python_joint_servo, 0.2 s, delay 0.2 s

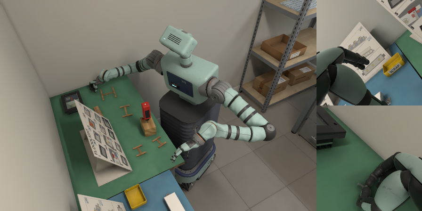R joints -12 45 31 110 44 -92 114, 356 -632 2, 38 -3 -92, 3 -100 4, 0, tips 15 29 90, 16 46 92, 6 37 57. L joints 9 77 1 141 51 -60 67, 463 266 149, 43 -12 -89, -86 23 -45, 81, tips 13 10 103, 18 -89 104, 3 -89 105. Torso joints 185. Base. Camera 985 637 1165, -51 -48 -71, -66 75 -4
right.servo_j([-0.205, 0.794, 0.550, 1.928, 0.775, -1.601, 1.984])
right.gripper.move(0.000)
right.move_thumb(0.015, 0.029, 0.090)
right.move_index(0.016, 0.046, 0.092)
right.move_middle(0.006, 0.037, 0.057)
left.servo_j([0.163, 1.342, 0.009, 2.468, 0.890, -1.039, 1.177])
left.gripper.move(0.081)
left.move_thumb(0.013, 0.010, 0.103)
left.move_index(0.018, -0.089, 0.104)
left.move_middle(0.003, -0.089, 0.105)
torso.move(0.185)
base.move(0.000, 0.000, 0.000)

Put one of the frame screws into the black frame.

right.servo_j([-0.204, 0.796, 0.553, 1.930, 0.781, -1.608, 1.985])
right.gripper.move(0.001)
right.move_thumb(0.015, 0.032, 0.089)
right.move_index(0.016, 0.043, 0.090)
right.move_middle(0.005, 0.037, 0.057)
base.move(0.000, 0.000, 0.001)
